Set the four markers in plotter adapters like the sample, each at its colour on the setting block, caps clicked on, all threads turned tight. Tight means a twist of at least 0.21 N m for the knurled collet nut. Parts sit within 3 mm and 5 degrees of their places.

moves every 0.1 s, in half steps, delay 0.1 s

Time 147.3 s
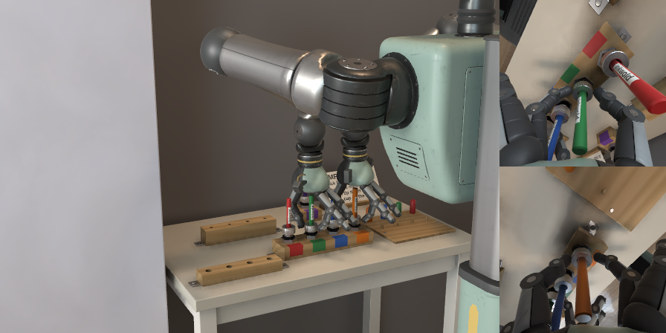C516 R563645653502600499588498452033t500474645i523603629m500524646r477602630e623533663 L534645641502600498412503548031t500526645i523397629m500476647r477398629e487536598

Rt500499500m500496500 Lt500495500m500501500
Rt500501500m500499500 Lt500489496i500502501m500518493r500502502
Rt500514495i500497503m500482493r500499501 L502500499t500477490i500504504m500535482r500505504
Rt500527489i500494505m500466483r500496503 Lt500469483i500506505m500547470r500506505
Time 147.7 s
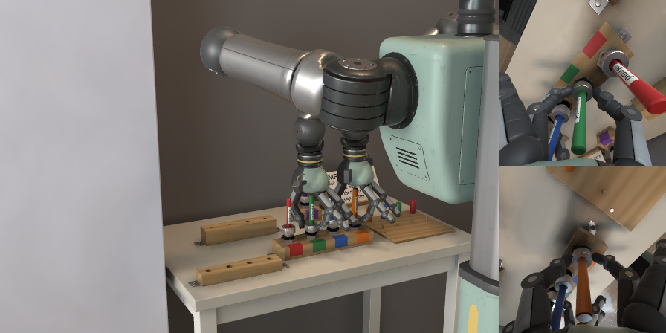C516 R563645653502600499588498452030t500474645i523603629m500522647r477602630e623533662 L534645641502600498412503548027t500523645i523398630m500478647r477398629e487536597

Rt500534483i500494505m500456472r500493506 Li500506505m500545472r500506505
Rt500532484i500494505m500457473r500493505 Lt500469484i500506505m500546471r500506505
R501498497500508500500i500494505m500456473r500494505 L501498497500508500500t500470485i500506505r500507505
R500498496500544500500i500493505r500493505 L501498497500542500500i500507505r500507504e511484506
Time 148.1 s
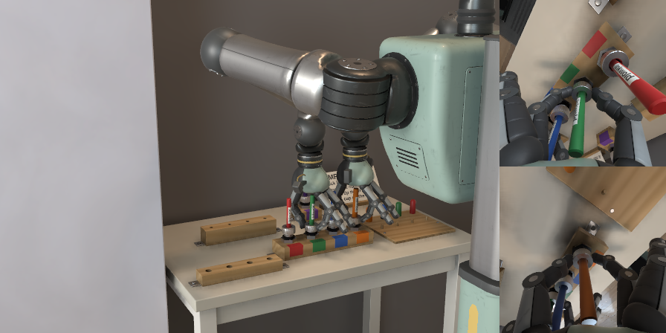C516 R563646653502600499588498452024t500478644i523597634m500520646r477596635e623533662 L534646641502600498412503548024t500520644i523404635m500479646r477405635e487536598

R500498496500580500500i500493505r500493504 L501498497500580500500r500507504
R501498497500596500500 L503498497500598500500r500507504
R500498496500596500500i500494503r500495503e511524506 L503498497500594500500i500503502r500507504
R501498497501570502500r500493504 L502498495500570500500i500503502r500507504
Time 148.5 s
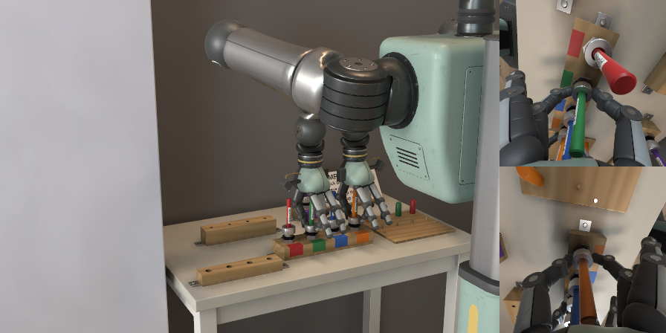C516 R563646653502600498554497416024t500478644i523590639m500520646r477587640e625537664 L534646641501600497446503584024t500521644i523411640m500479646r477413640e490532599

R501498497503540501500 L505498496502540499500r500507503
R501496497500526500500t500530485i500494503 L507496497502526499500
R504496499500520500500 L508498499499520498500
R504496499500512500500i500494503r500498501 L508498499499512498500e508494505
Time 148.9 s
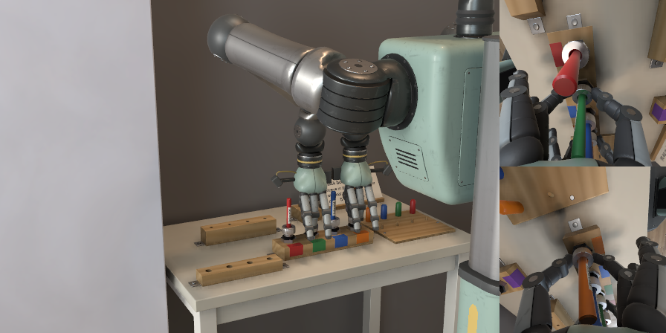C516 R562646653501600497520497402024t500478644i523584642m500520646r477581644e627540665 L533646641500600498480502598022t500521644i523414642m500481646r477421644e491530599

Lm500543473
L515496501500502500500
L517496500m500540474
hold
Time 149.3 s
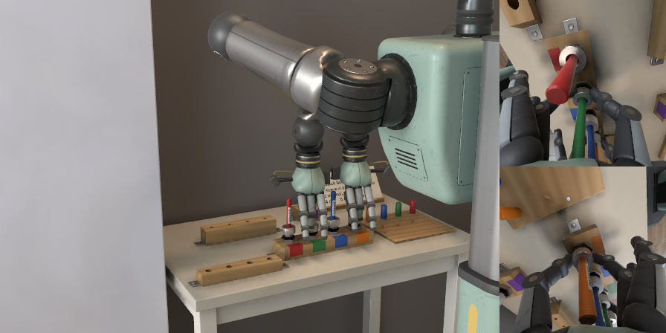C516 R562646653501600497515497401024t500478644i523578645m500520646r477580645e627540665 L532646640499600497485503599017t500519643i523414642m500484645r477422645e492528599

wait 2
R506494498
hold
R506494498
hold
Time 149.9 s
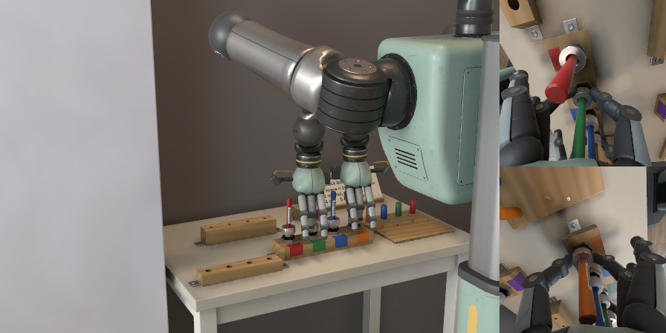C516 R562646653501600497515497401024t500478644i523578645m500520646r477580645e627540665 L532646640499600497485503599017t500519643i523414642m500484645r477422645e492528600

hold
R506494498500512500500 L517496500501502497500t500485494m500522490
R506494498500520500500 Lt500499500m500501500
R506494498501522502500 Lt500501500m500500501
R506494498501522502500 Lm500500499
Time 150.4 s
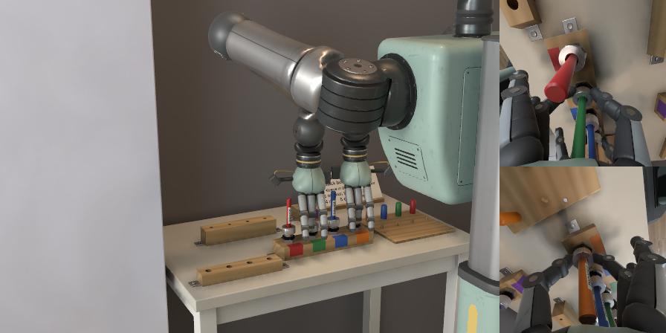C516 R562646653501600497507497400024t500478644i523578645m500520646r477580645e627541665 L532646640500600497486502599021t500521644i523414642m500482646r477422645e492528599

R506494498500514500500 Lt500500499m500501499
Li500499499m500500499r500498499
L511498500t500503499i500497498m500496499r500495498
L509498501500494500500t500506500i500491494m500493500r500486493
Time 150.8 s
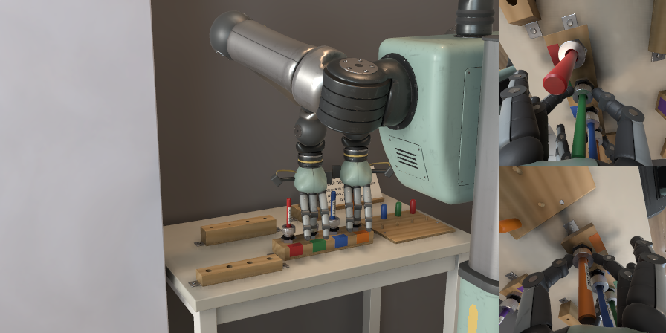C516 R562646653500600497500497400024t500478644i523578645m500520646r477580645e628541665 L533646641500600498487502599027t500524644i523414642m500479646r477422644e492528600

L506498500500474500500t500507500i500490493m500493500r500484491
L504498499500454500500t500505501i500491494m500495501r500487491
L501498497500446500500t500502501i500495496m500498501r500488491
L499498498500448500500t500500501i500496496
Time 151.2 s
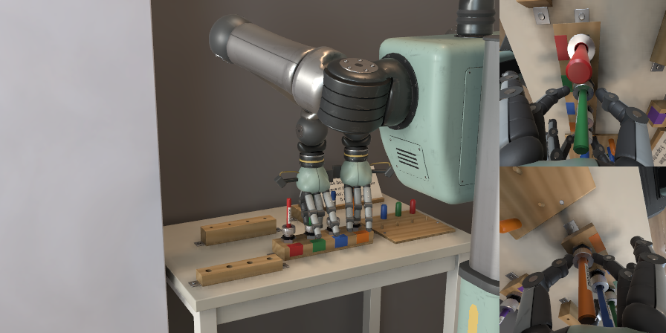C516 R562646653500600497500497400024t500478644i523578645m500520646r477580645e628541665 L534646641501600497464503593040t500530644i523404635m500472646r477406635e491530600

L499498498501468502500i500494495
Lr500497498
L504498499
Lr500499499
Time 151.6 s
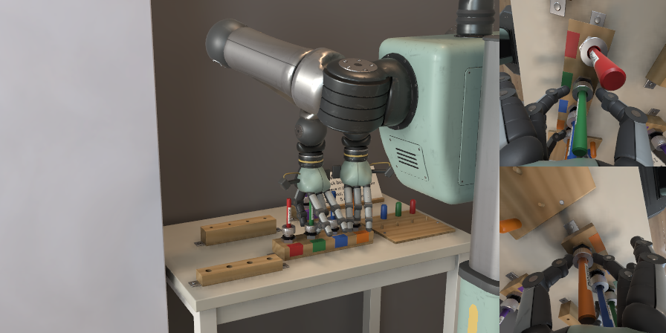C516 R562646653500600497500497400024t500478644i523578645m500520646r477580645e628541665 L534646641501600498446502584040t500530645i523398629m500472647r477398630e490532599

Rt500523490m500464481 Lt500498500m500502500
R506494498500504500500t500508498m500487496 Lt500495500m500505500
Rt500499500m500500501 Lt500495500m500505500
Rm500501500 Lt500495500m500505500
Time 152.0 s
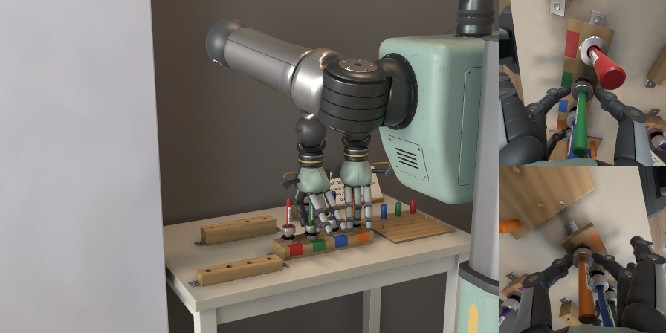C516 R562645653500600497499497400026t500477644i523578645m500521646r477580645e628541665 L534646641501600497446503584035t500527645i523397629m500475647r477400632e490532599

Rt500500499 Lt500495500m500505500
R501498497t500500499m500500499 Lt500495500m500505500
Rt500498500m500502499 Lt500499500m500502500
Rt500496500m500503499 Lt500487495i500502502m500519492r500498499
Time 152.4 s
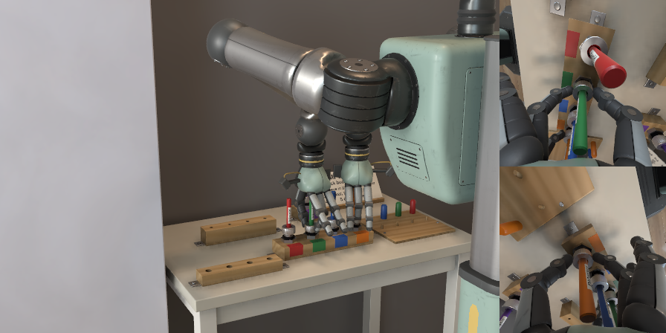C516 R563645653500600497498497400030t500475644i523578645m500523647r477580645e629541665 L534646641501600498446502584028t500524645i523397629m500478647r477401632e490532599

Rm500503499 Lt500476489i500505504m500536481r500501501
Rt500498500m500502500 Lt500468483i500508506m500546471r500505504
Ri500511494m500502500r500510494 Lt500469484i500507505m500544472r500506505
Rt500499501i500516491m500502501r500516490 Lt500469484i500506505m500545472r500507505
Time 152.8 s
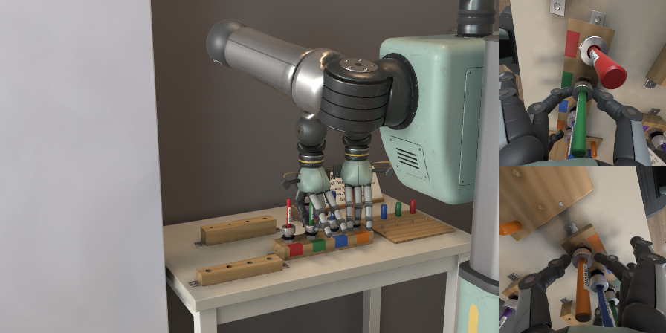C516 R563645653500600497498497400036t500472644i523578645m500526646r477580645e628541665 L534646641501600498446502584024t500521644i523404634m500480646r477403634e490532599

Ri500519488r500517489 L501498497502504499500t500470485i500507504r500506504
Ri500513491r500513491 L501498497500524500500i500507504r500505504
Rt500499500i500509493r500509493 L501498497500544500500i500507504r500507504
Ri500506495 L501498497500544500500i500507504e510484505
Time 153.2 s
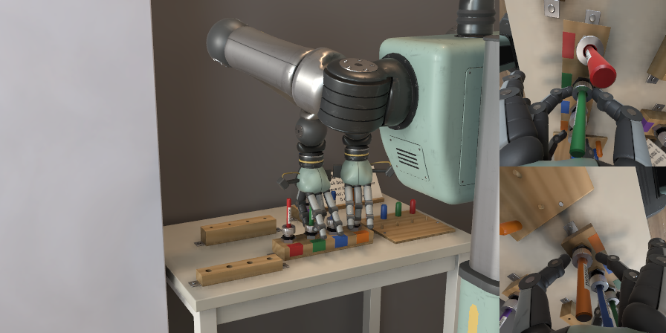C516 R563645653500600497498497400039t500471645i523598633m500527647r477598633e628541665 L534646641501600498457502590024t500521644i523412640m500480646r477410639e490532599

Rr500503497 L501498497500536500500i500507504
L501498497500532500500i500507504r500504502
L501498497500526500500i500506503r500505502
Rr500501499 L506498498500516500500
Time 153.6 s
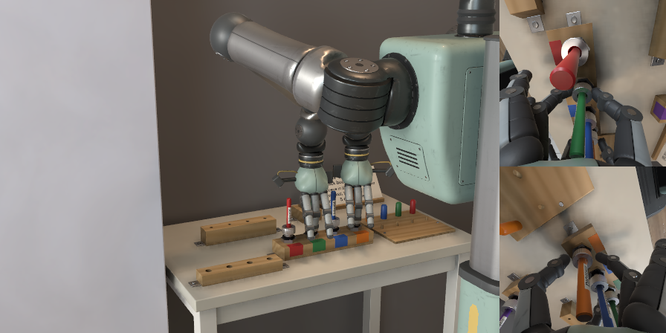C516 R563645653500600497498497400039t500471645i523602630m500528647r477602630e628541665 L534646641500600498481502598023t500521644i523419644m500480646r477416642e492529600

Lr500504502
hold
hold
hold
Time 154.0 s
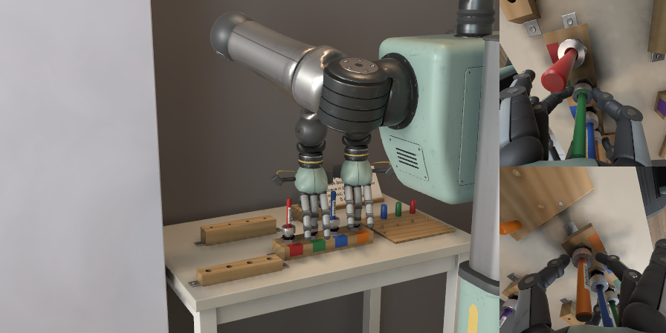C516 R563645653500600497498497400039t500471645i523602629m500528647r477602629e628541665 L533646641500600498485502599023t500521644i523422645m500480646r477421645e492529600

hold
R500500500
hold
R501500497
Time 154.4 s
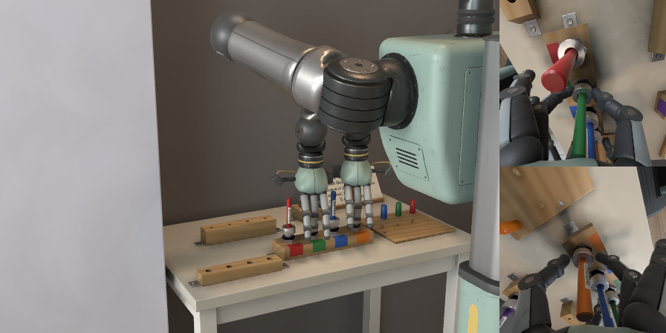C516 R562645653500600497498497400039t500471645i523602629m500528647r477602629e628541665 L533646641500600498485502599023t500521644i523422645m500480646r477421645e492529600

hold
hold
L506496498499510498500
R502498499500502500500 L506496498499518498500
L507496497500522500500
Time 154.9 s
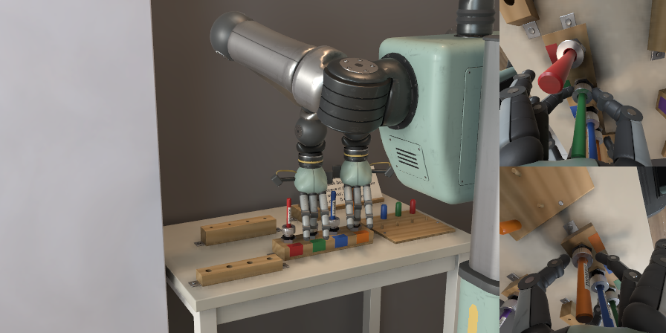C516 R562646653500600497498497400039t500471645i523602629m500528647r477602629e628541665 L533646641500600498490502599023t500521644i523422645m500481646r477421645e492529600

L507498497500520500500
R503498497 L510498498499514498500
hold
hold
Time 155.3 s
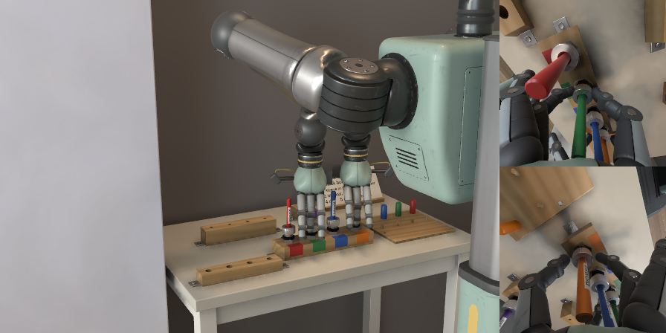C516 R562645653500600497497497400039t500471645i523602629m500528647r477602629e628541665 L533646641500600498500502600023t500521644i523422645m500481646r477421645e493528600

hold
R504498499500474500500 Lt500484494m500525489
R504498499500450500500 Lt500501500m500501500
R502498499500440500500 Lm500500501
R502498499500444500500 L507498497m500500499
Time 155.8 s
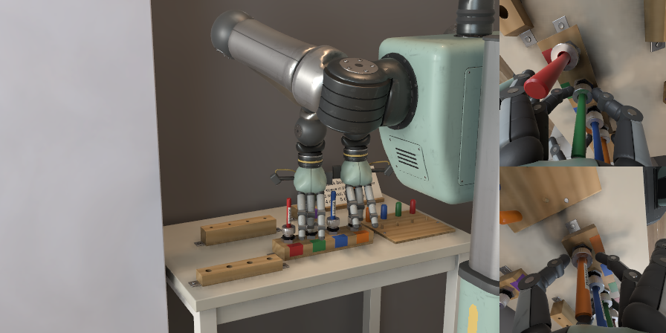C516 R562645653501600497516497401039t500471645i523602629m500528647r477602629e627540665 L533646641500600498501502600025t500522644i523422645m500480646r477421645e493528600

R502498499500466500500 L504498499500502500500t500499499m500500499
R502498499500490500500e495492498 L502498499500496500500t500500499m500500499
L502498499500474500500t500504500i500498499m500496500r500498499
R501498497 L501498497500452500500t500506500i500487493m500494500r500488493
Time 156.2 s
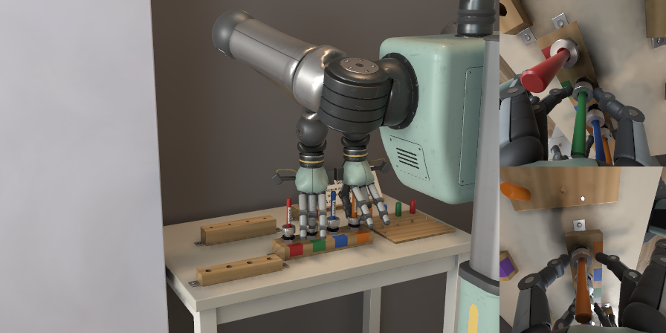C516 R563645653501600498542497409039t500471645i523602629m500528647r477602629e626538664 L534646641500600497501503600029t500524644i523422645m500478646r477421645e493528600

L501498497500442500500t500506501i500484491m500494500r500486492
R499496498 L499496498501444502500t500503501i500482488m500497501r500484490
R496484495 L497484497501466502500i500487491r500488491
R488472492 L488472492i500491493r500490492e490480487
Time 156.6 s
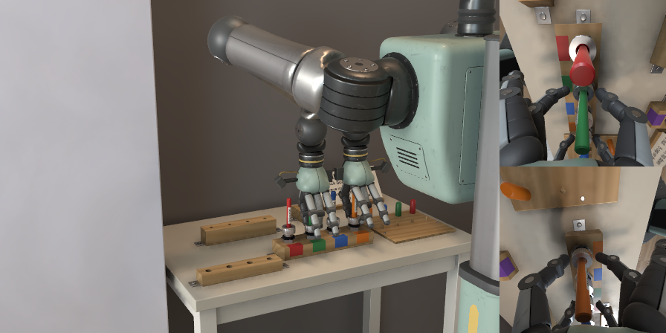C516 R563645653501600498542497409039t500471645i523602629m500528647r477602629e626538664 L534645641501600498463502593040t500530645i523408637m500472646r477408637e490531599

R465472481 L466472483i500495496m500501500e477476473
R442482473 L444482472i500498498r500496497e461484459
R440498472 L442498471i500497497e462496463
R450512476 L455512477e470506473
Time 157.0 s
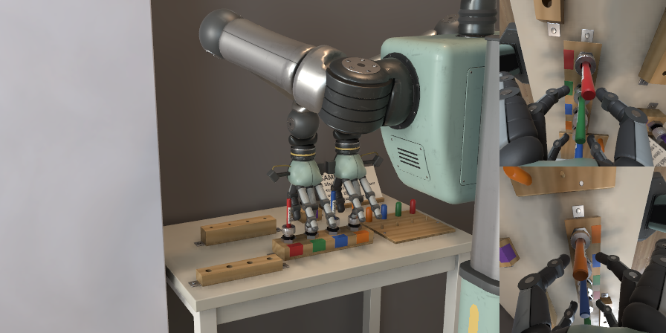C516 R555640650501600498542497409039t500471645i523602629m500528647r477602629e619536662 L527640637500600498458502591040t500530645i523400631m500472647r477398630e485527593

R473520487 L475520486e485512489
R496520500 L496520500
R515512528 L513512529
R523502549 L523502549500500500500
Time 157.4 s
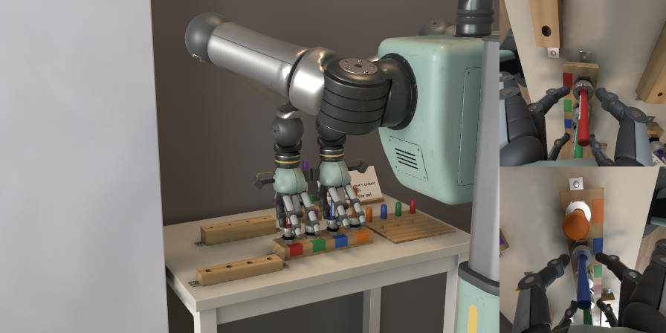C516 R548644647502600498541497409039t500471645i523602629m500528647r477602629e612539659 L520644635501600498458502591040t500530645i523400631m500472647r477398629e481529590

R512498536 L512498536
R492498507 L492498507
R479498480 L479498480
R474498467 L472498468
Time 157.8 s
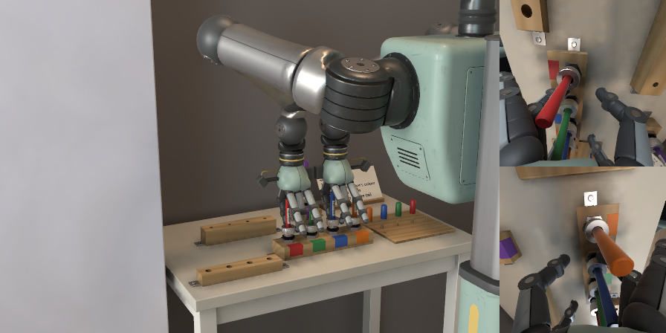C516 R550645654501600497542497409040t500471645i523602629m500529647r477602629e614539660 L522645642501600497458503591040t500530645i523400631m500472647r477398629e485530594

R462498474 L461500477
R455500494m500495499 L455500494m500505499e478518481
R461500498m500492499 L463500499m500508498e478518481
R479498489m500490498 L479500489m500510498
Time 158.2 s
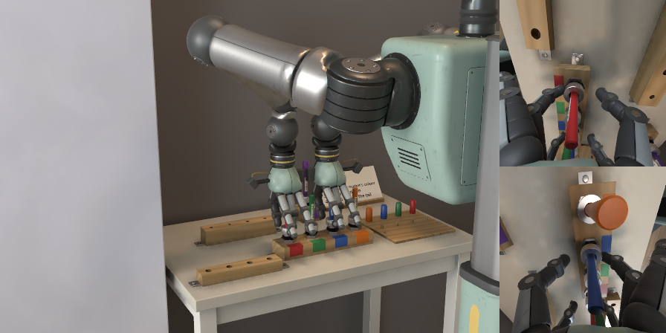C516 R544645649502600497542497409046t500471645i523602629m500534648r477602629e608540657 L516645637501600497458503591047t500530645i523400631m500465648r477398629e480531589

R510498455 L509498456m500508498
R535496429m500499500 L532494428m500502500
R534496450m500502500 L534494450m500498501
R524498491m500502501 L525498492
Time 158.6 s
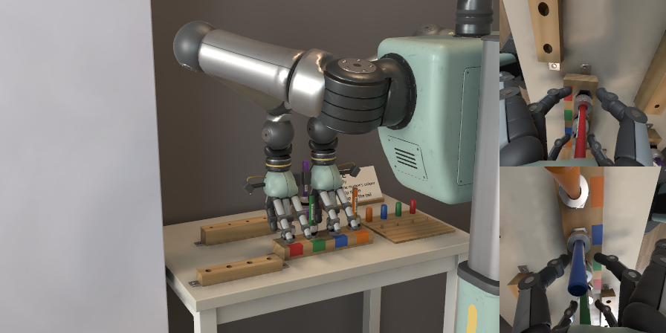C516 R544645641501600498542497409037t500471645i523602629m500525646r477602629e608540657 L515645629501600498458503591037t500530645i523400631m500475646r477398629e475532584

R521500522 L523502521
R528502534e521492509 L528500532
R542502525 L543498522t500499500
R551498504 L551498504
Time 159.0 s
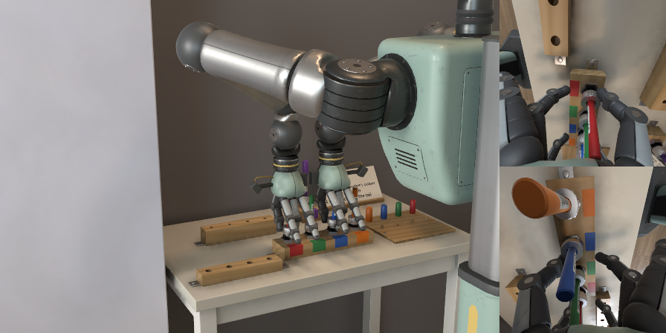C516 R547645643501600498542498409041t500469645i523602629m500527647r477602629e612539659 L519645631501600498457502590041t500532645i523400631m500473647r477398629e478532587

R543496496500500500500t500504500 L543496496t500495499e516498519
R525498503t500507500 L526498501t500494499e515500518
R493500537 L493500537t500495499e515504518
R470502565t500502500 L468502568t500499500e519506521
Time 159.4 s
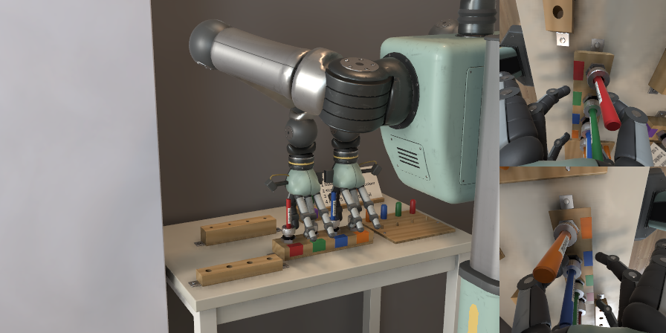C516 R556644645501600498542498409040t500469645i523602629m500527647r477602629e618538661 L528644632500600498458502591039t500530645i523400631m500473647r477398629e482532592

R468502549 L466502550e511502511
R476500511t500499500 L476500511t500501500
R481496479 L481496479
R474494467 L476496466
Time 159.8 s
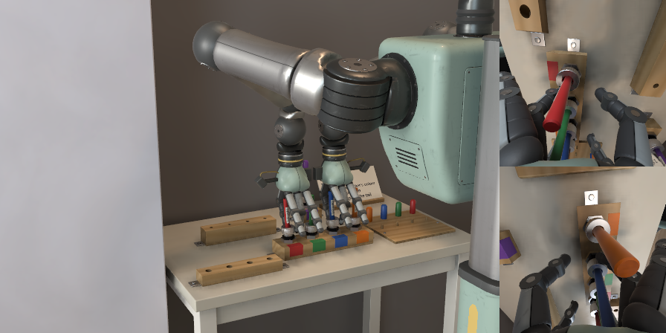C516 R550645654502600497542497409039t500472645i523602629m500528647r477602629e614539660 L522645642502600497458503591040t500529645i523400631m500471647r477398629e483533594

R462498474 L462500474
R454498492m500496499 L454500492m500504499
R461498498m500493499 L461500498m500507498
R479498491m500490498 L479500489m500510498
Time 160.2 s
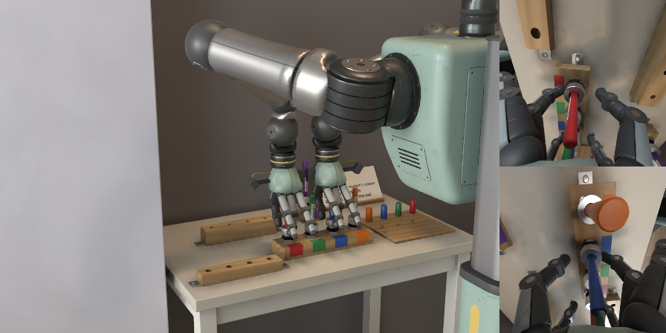C516 R544645649502600497542497409046t500471645i523602629m500534648r477602629e608540657 L516645637501600498458503591046t500529645i523400631m500465648r477398629e479532589

R510498455 L508498454m500508498
R534498427m500499500 L532496428m500502500
R534496450m500502501 L534494450m500499501
R524498491 L526496490m500498501
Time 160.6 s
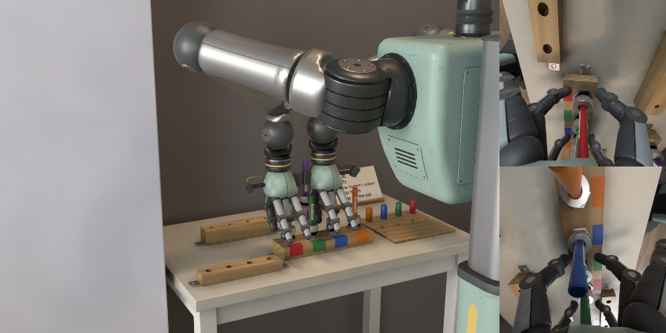C516 R543645641501600498542497409037t500471645i523602629m500525646r477602629e608540657 L515645629501600498458503591037t500529645i523400631m500475646r477398629e475532584

R521500522 L523500521
R528502534m500501500 L528502532m500499500e528500534
R543500522 L543500522
R551498504t500502499 L551496504t500498500
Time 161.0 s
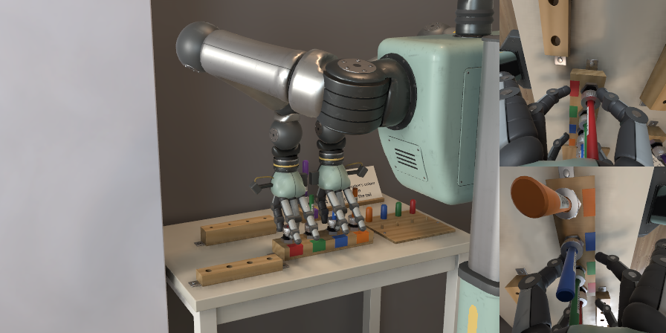C516 R547645643501600498542498409041t500469646i523602629m500527647r477602629e612540659 L519645631501600498457502590040t500531645i523400631m500473646r477398629e478532587

R543498496 L543496496t500496500
R528498495t500506499 L530498495t500494499
R513498499t500506499 Lt500495499
Rt500502500 L503500501t500498500
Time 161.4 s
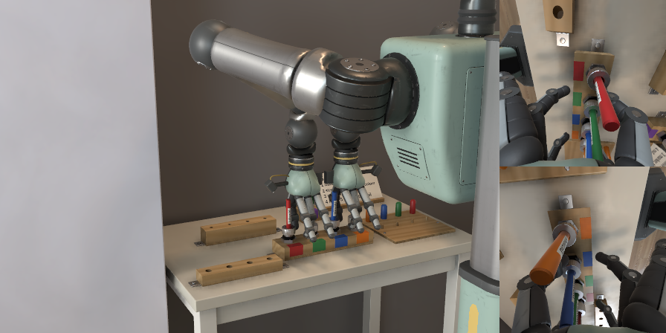C516 R556645644501600498542498409041t500469645i523602629m500528647r477602629e619539662 L528645632500600498458502591040t500531645i523400631m500472647r477398629e482532592

hold
Rt500499500 Lt500501500
L504498499
hold
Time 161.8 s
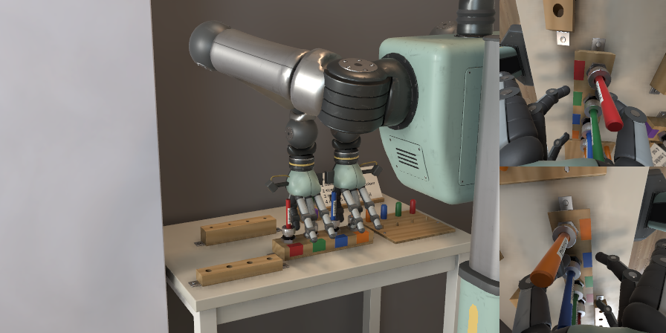C516 R556645644501600498542497409039t500471645i523602629m500528647r477602629e619539662 L528645632501600498458503591038t500529645i523400631m500472647r477398629e482533592

hold
L504498499
hold
hold
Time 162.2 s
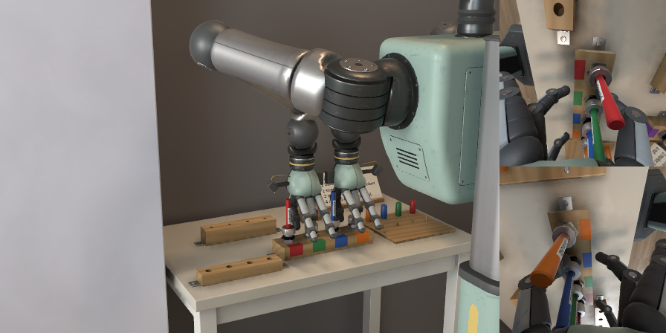C516 R556645644501600498542497409040t500471645i523602629m500528647r477602629e619539662 L528645632501600498458503591039t500529645i523400631m500472647r477398629e482533592

hold
hold
R482500537 L482500537
R467500569e477498490 L464500568
